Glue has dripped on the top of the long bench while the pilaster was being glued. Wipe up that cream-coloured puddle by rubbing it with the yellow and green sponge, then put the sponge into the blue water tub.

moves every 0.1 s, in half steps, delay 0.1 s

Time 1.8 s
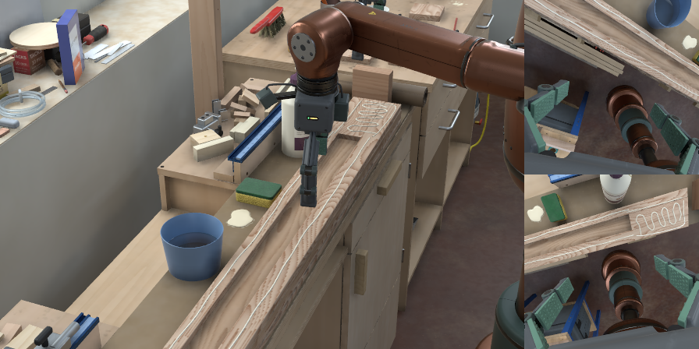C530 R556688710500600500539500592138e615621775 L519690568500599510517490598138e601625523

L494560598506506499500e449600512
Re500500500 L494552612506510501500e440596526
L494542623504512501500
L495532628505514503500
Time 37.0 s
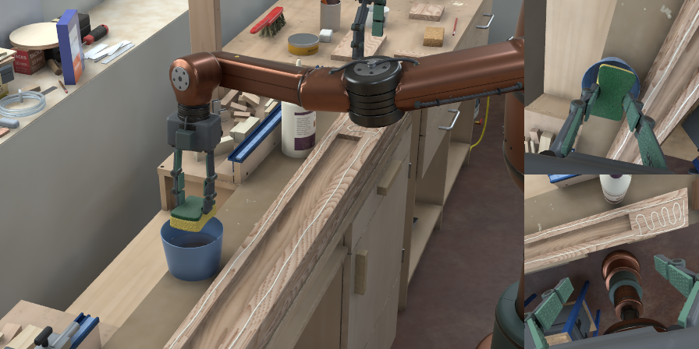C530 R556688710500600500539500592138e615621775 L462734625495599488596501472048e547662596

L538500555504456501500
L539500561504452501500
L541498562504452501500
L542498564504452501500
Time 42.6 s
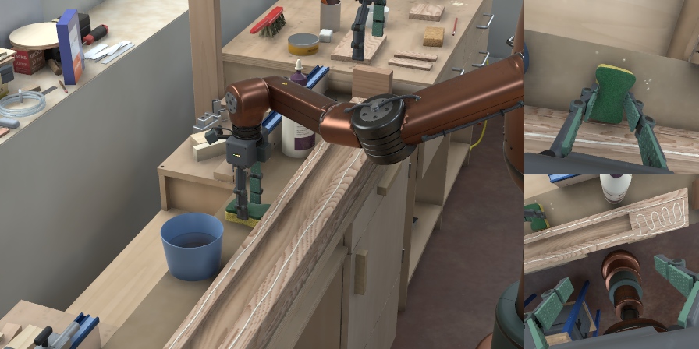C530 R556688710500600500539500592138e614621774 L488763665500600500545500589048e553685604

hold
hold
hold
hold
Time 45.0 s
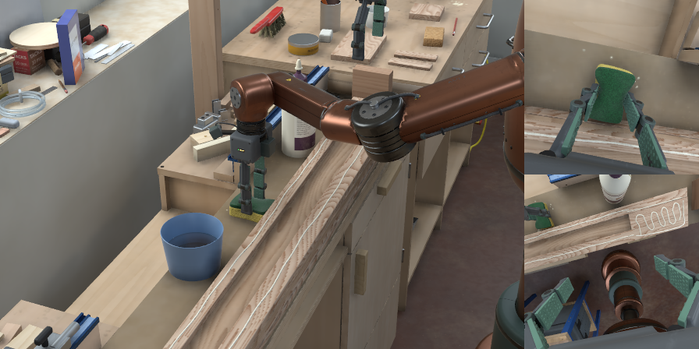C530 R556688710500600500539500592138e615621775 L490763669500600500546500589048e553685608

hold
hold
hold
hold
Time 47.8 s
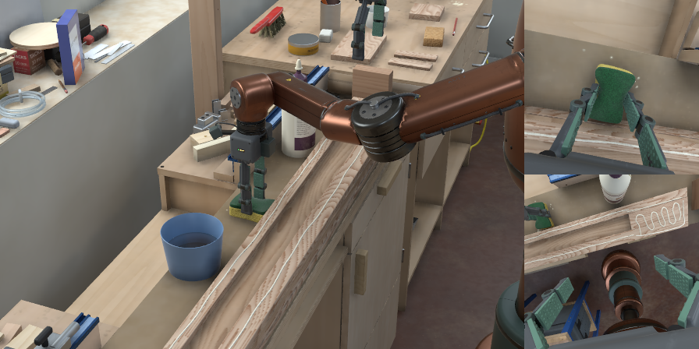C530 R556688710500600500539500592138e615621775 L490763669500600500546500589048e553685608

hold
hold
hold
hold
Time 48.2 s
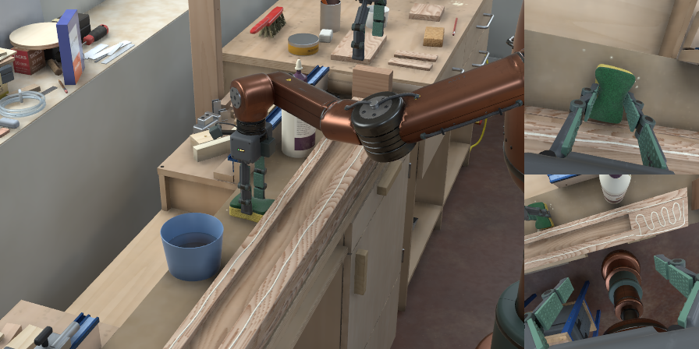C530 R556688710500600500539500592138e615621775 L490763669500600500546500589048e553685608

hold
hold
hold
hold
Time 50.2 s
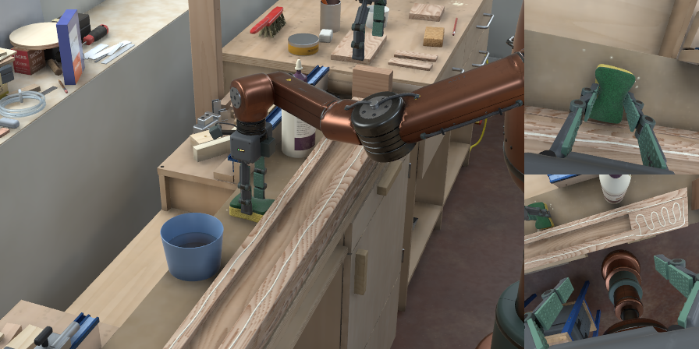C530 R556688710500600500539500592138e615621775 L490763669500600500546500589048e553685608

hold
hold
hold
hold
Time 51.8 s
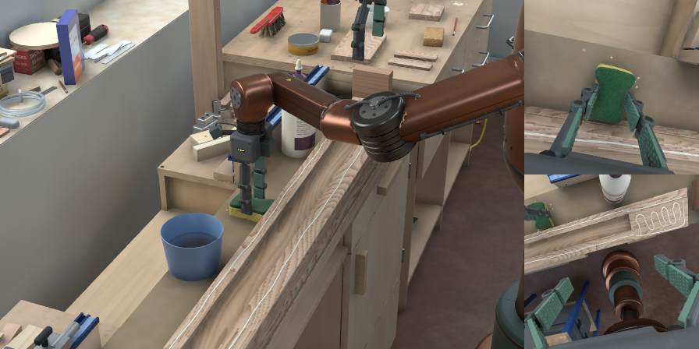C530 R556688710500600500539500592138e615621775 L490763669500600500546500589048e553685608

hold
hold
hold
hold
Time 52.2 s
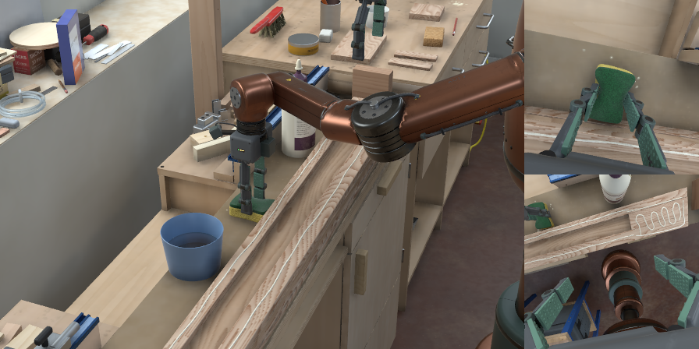C530 R556688710500600500539500592138e615621775 L490763669500600500546500589048e553685608

hold
hold
hold
hold
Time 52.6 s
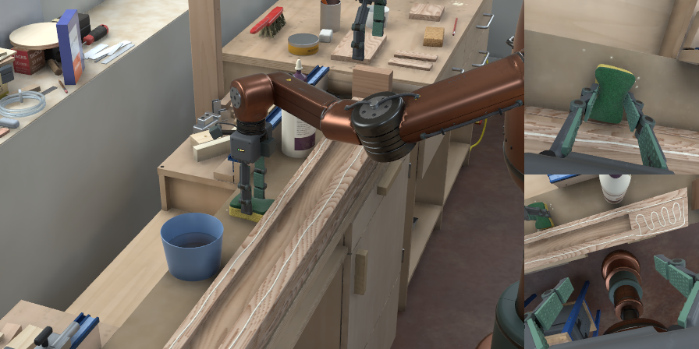C530 R556688710500600500539500592138e615621775 L490763669500600500546500589048e553685608

hold
hold
hold
hold
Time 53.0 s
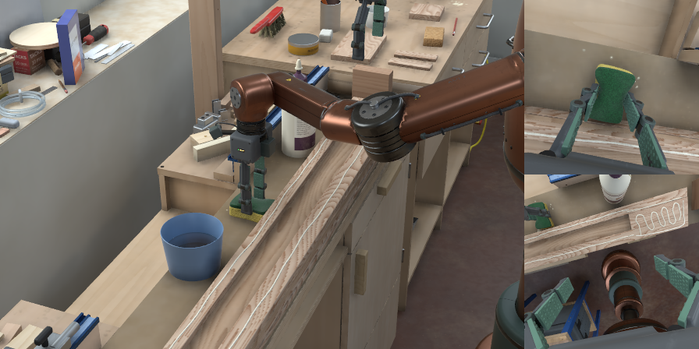C530 R556688710500600500539500592138e615621775 L490763669500600500546500589048e553685608

hold
hold
hold
hold
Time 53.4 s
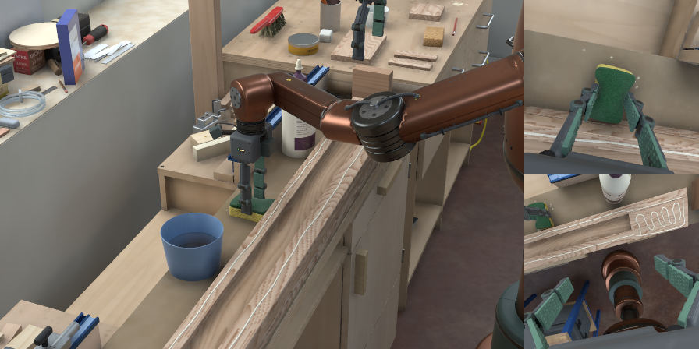C530 R556688710500600500539500592138e615621775 L490763669500600500546500589048e553685608

hold
hold
hold
hold
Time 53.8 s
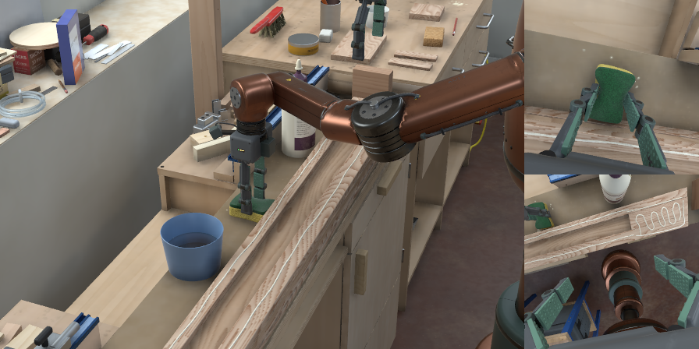C530 R556688710500600500539500592138e615621775 L490763669500600500546500589048e553685608

hold
hold
hold
hold
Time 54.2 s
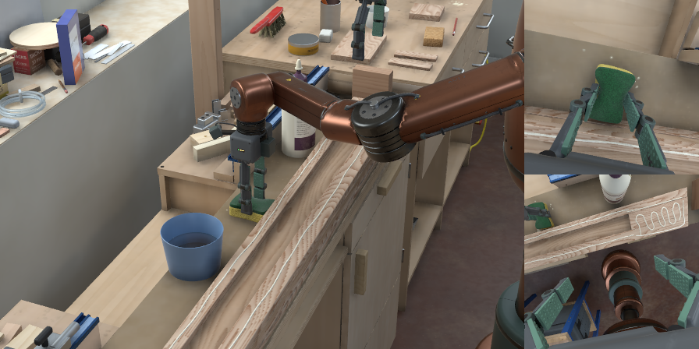C530 R556688710500600500539500592138e615621775 L490763669500600500546500589048e553685608

hold
hold
hold
hold
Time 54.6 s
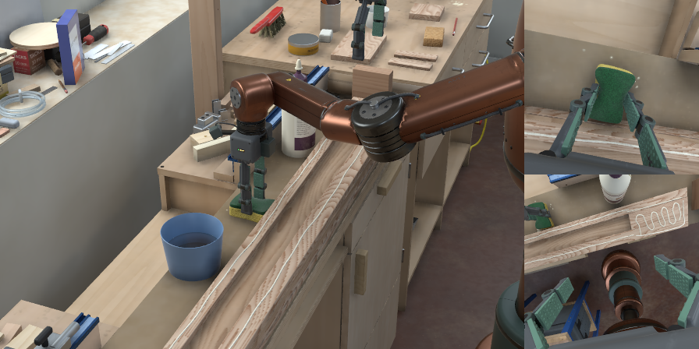C530 R556688710500600500539500592138e615621775 L490763669500600500546500589048e553685608

hold
hold
hold
hold
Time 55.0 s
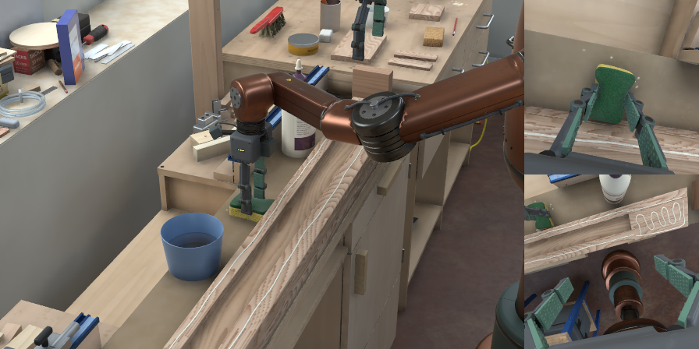C530 R556688710500600500539500592138e615621775 L490763669500600500546500589048e553685608

hold
hold
hold
hold
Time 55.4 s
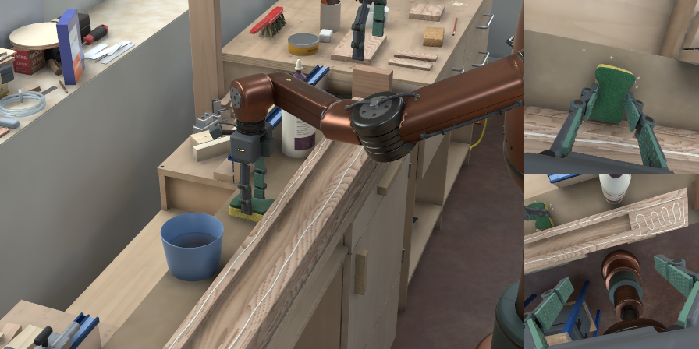C530 R556688710500600500539500592138e615621775 L490763669500600500546500589048e553685608

hold
hold
hold
hold
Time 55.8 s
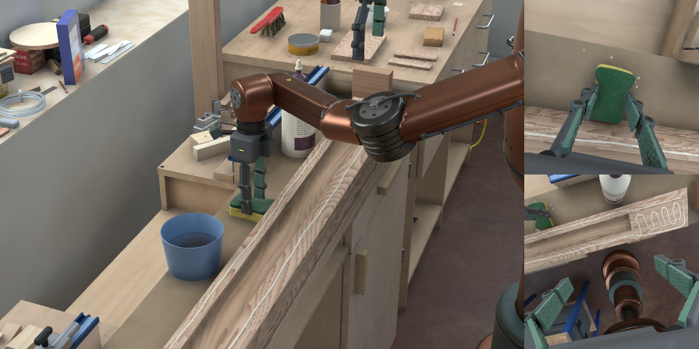C530 R556688710500600500539500592138e615621775 L490763669500600500546500589048e553685608

hold
hold
hold
L503484503
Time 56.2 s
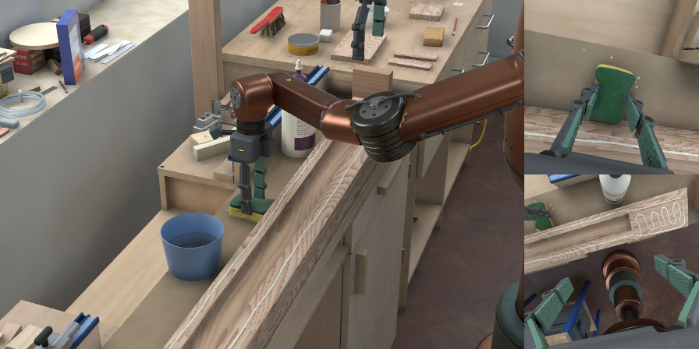C530 R556688710500600500539500592138e615621775 L490763669500600500546500589048e553685608

L502464508502498500500
L499458529502496500500
L495468548500492500500
L493488559500490498500
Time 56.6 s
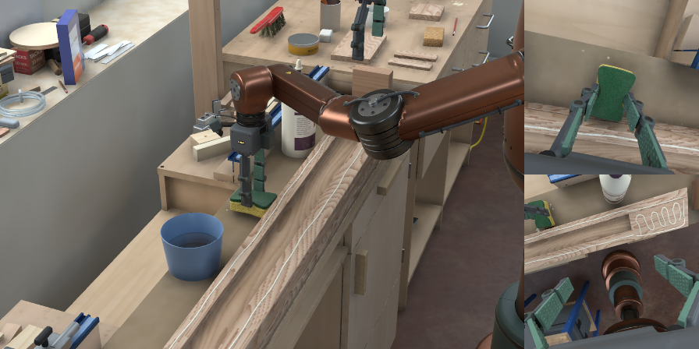C530 R556688710500600500539500592138e615621775 L490758672500600501544500590048e553684607

L494506555498490499500
L496528536500492500500
L500544518e508508533
L505538511
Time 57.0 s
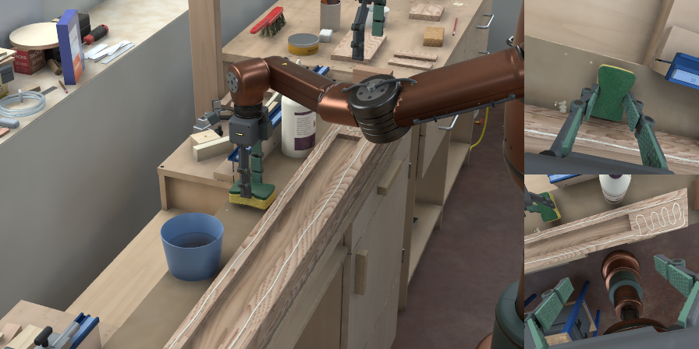C530 R556688710500600500539500592138e615621775 L489760681501600500539500592048e553682620

L506520517
L512510524
R499500502 L510508524
L506506509
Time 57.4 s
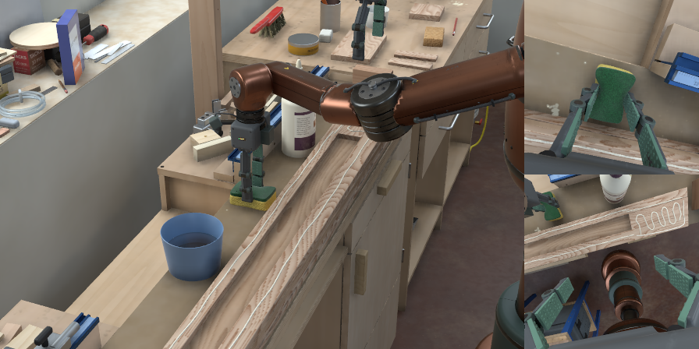C530 R556688710500600500539500592138e615621775 L490763683500600500539500592048e554683623

L497506488
L490506467
L484506457
L481506453
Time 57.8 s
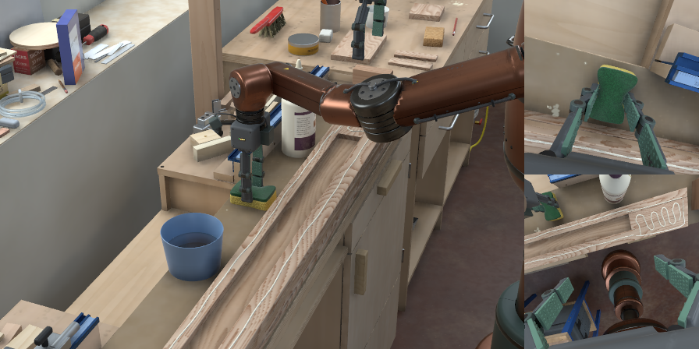C530 R557688710500600500539500592138e615621775 L489763681500600500539500592048e554683622

L484506459
R500500498 L493506481
L506506507
L518506533
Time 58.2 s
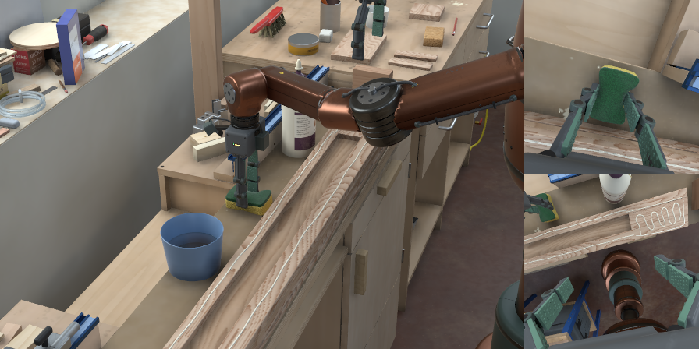C530 R556688710500600500539500592138e615621775 L487763677500600501539499592048e554683618

L523506546
L525504552
L521504544
L511504520
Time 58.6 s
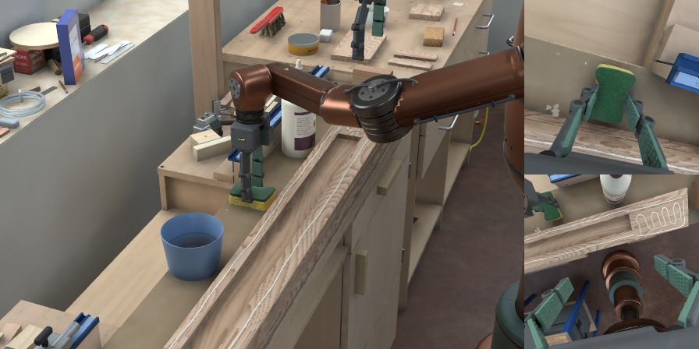C530 R556688710500600500539500592138e615621775 L490763684500600500539500592048e555683624

R500500500 L498506490
L487506464
L482506449
L478506443
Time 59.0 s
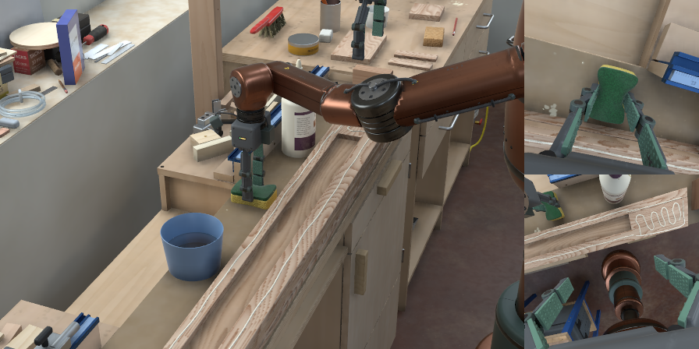C530 R557688710500600500539500592138e615621775 L489763682500600500539500592048e555683623

R500500500 L480506449
L493506477
L505506505e499496504
L516506533
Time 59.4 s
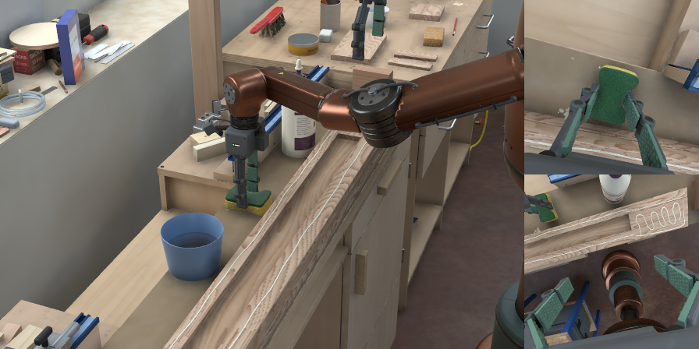C530 R556688710500600500539500592138e615621775 L487763676500600501539499592048e554683618

L521504546
R500500500 L525504552
L523504544
L508504508
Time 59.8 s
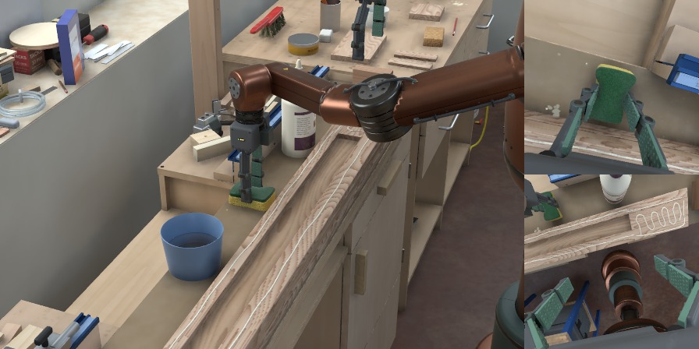C530 R556688710500600500539500592138e615621775 L489763683500600500539500592048e554683622

L491506469
L478506443
L475502436
L482482449500500502500
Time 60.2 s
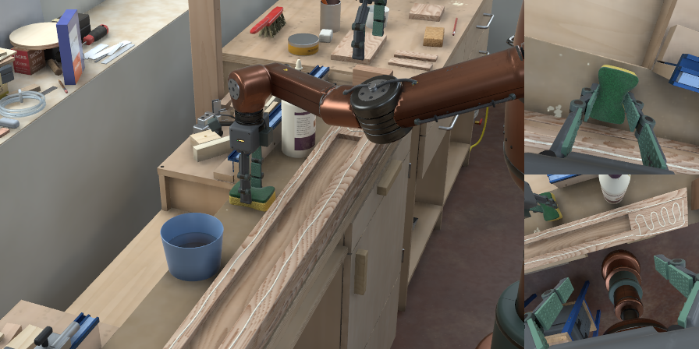C530 R557688710500600500539500592138e615621775 L488763680500600501539500592048e554683621

L491462463501500504500
L498456457502500510500
L500460438505500511500e495496392
L499476418505500513500
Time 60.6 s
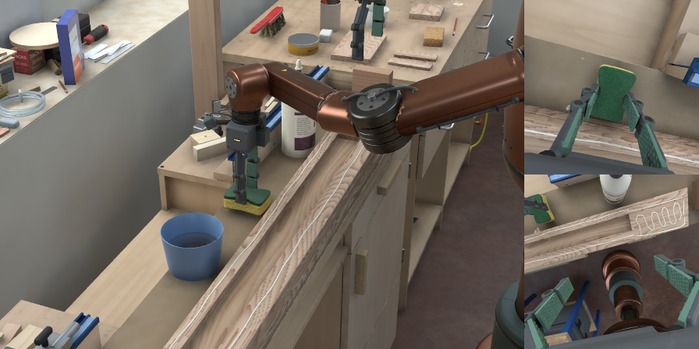C530 R556688710500600500539500592138e615621775 L486757670495600502539500592048e552683606

L500490414505500511500
L500506432504500507500
L500518457503500505500
L502524481
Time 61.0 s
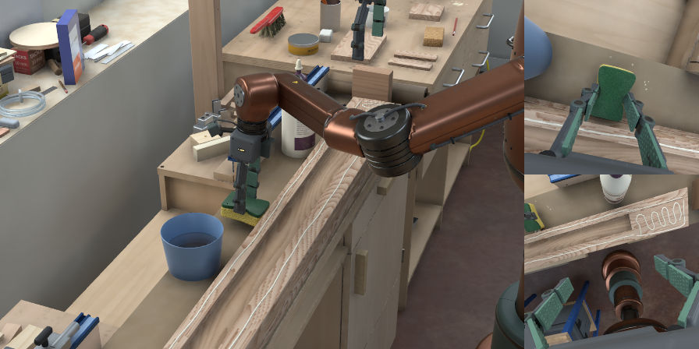C530 R556688710500600500539500592138e615621775 L486756658490599504539500592048e554683592

L503528493501500504500
L503524497504498509500
L505520497506498515500
L507512494510500524500
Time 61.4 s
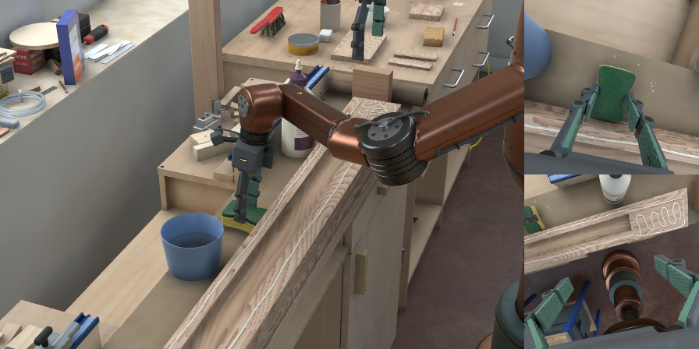C530 R556688710500600500539500592138e615621775 L486761657486599506539500592048e556686588

L509506496513500528500
L511504495513500530500
L509504496513500528500
L505504497508500519500
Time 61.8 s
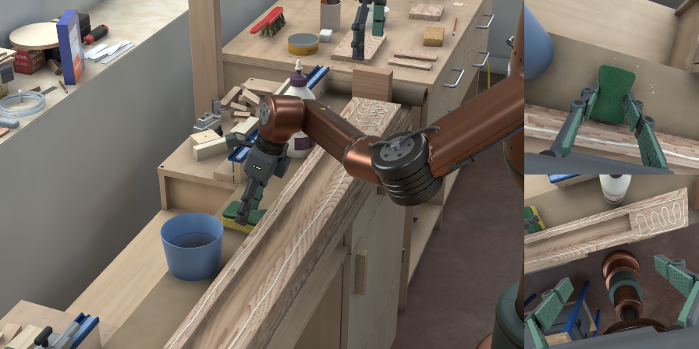C530 R556688710500600500539500592138e615621775 L488762656470595513539500592048e560690578

L504504499504500509500
L502502500
hold
hold
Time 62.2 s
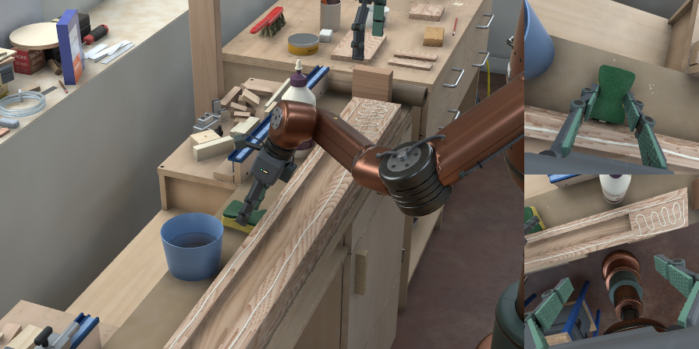C530 R556688710500600500539500592138e615621775 L488762656464592515539500592048e563693574

hold
hold
hold
hold
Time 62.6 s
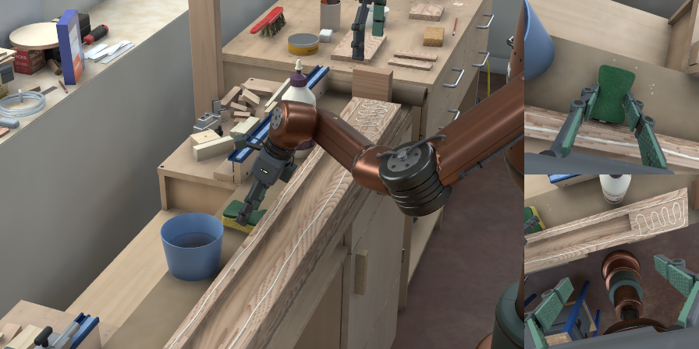C530 R556688710500600500539500592138e615621775 L488762656464592515539500592048e563693574

hold
hold
hold
hold
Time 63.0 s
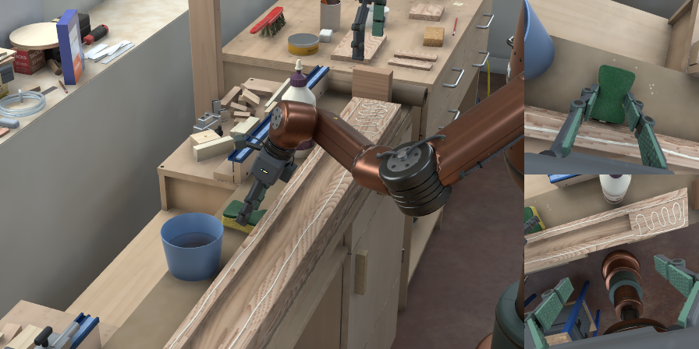C530 R556688710500600500539500592138e615621775 L488762656464592515539500592048e563693574

hold
hold
hold
hold
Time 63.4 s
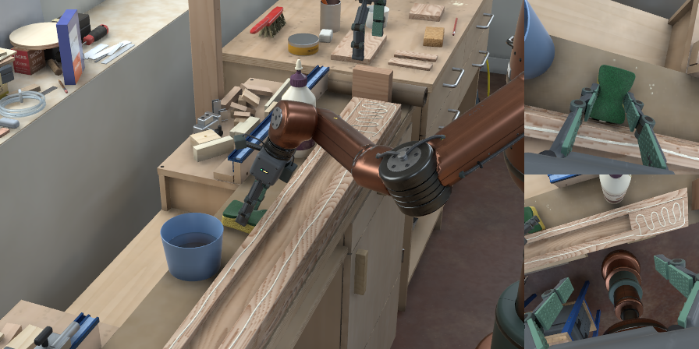C530 R556688710500600500539500592138e615621775 L488762656464592515539500592048e563693574

hold
hold
hold
hold
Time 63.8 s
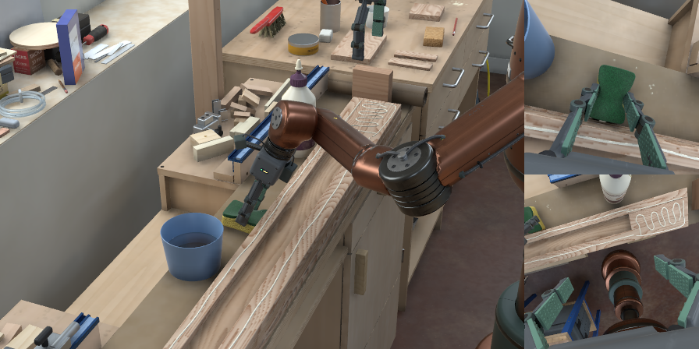C530 R556688710500600500539500592138e615621775 L488762656464592515539500592048e563693574

hold
hold
hold
hold
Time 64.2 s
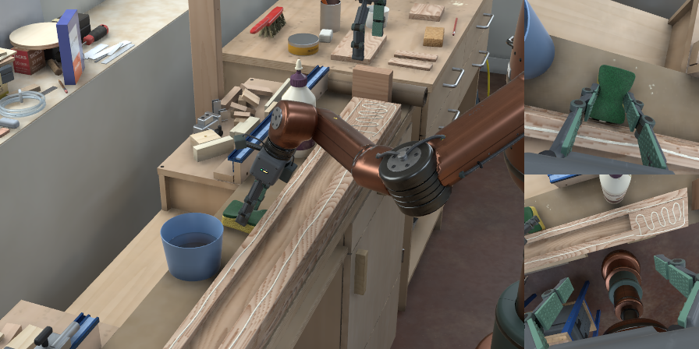C530 R556688710500600500539500592138e615621775 L488762656464592515539500592048e563693574

hold
hold
hold
hold
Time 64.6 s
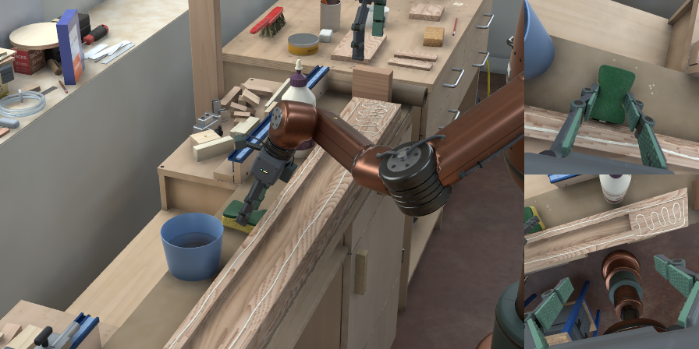C530 R556688710500600500539500592138e615621775 L488762656464592515539500592048e563693574

hold
hold
hold
hold
